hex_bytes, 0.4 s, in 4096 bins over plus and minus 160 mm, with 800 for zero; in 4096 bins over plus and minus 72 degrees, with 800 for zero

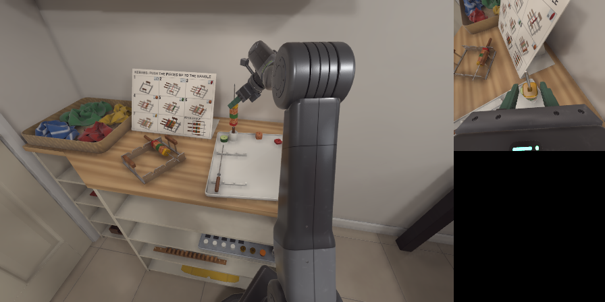R 32 359 760, -58 74 34, 51 0 86, 45. Base. Head 40 39. Camera 673, 0 63 78, 100 0 0

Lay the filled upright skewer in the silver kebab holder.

7437FC748800813800BB3800800800800800
